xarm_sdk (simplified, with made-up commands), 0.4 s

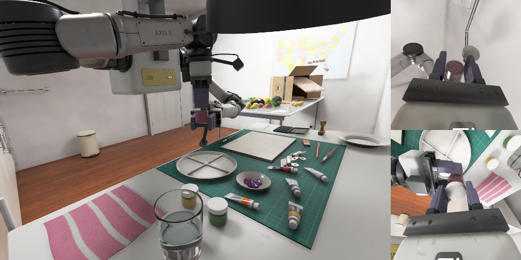R 429 -179 983, 0 0 -100, 61 -80 0, 40. L 429 -179 922, 37 -93 -1, 93 37 0, 39. Base. Camera 712 -590 1042, -58 77 -27, 81 59 -5
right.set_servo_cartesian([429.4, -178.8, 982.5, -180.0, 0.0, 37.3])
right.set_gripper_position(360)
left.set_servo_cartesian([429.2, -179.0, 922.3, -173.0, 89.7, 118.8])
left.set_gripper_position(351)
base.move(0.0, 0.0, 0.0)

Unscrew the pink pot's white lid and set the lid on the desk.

right.set_servo_cartesian([418.4, -191.9, 996.5, -180.0, 0.0, 30.9])
right.set_gripper_position(270)
left.set_servo_cartesian([429.2, -179.0, 922.6, -167.2, 89.7, 124.6])
left.set_gripper_position(261)
base.move(-0.2, 0.0, 0.0)
